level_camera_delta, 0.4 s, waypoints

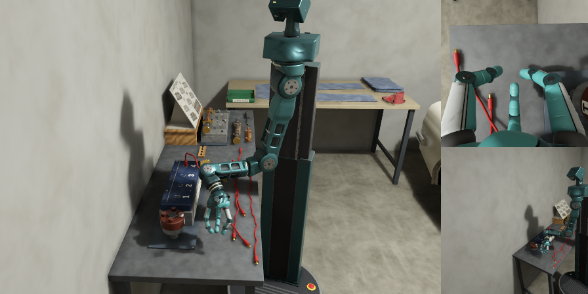R -27 973 1197, -8 85 -51, -83 23 51, 32, tips 0 -33 152, 17 10 152, -17 10 152. Base. Camera 1069, 0 44 90, 100 1 0

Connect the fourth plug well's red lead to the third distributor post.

R586536546522531456501t500500500i500500500m500500499 B500500500
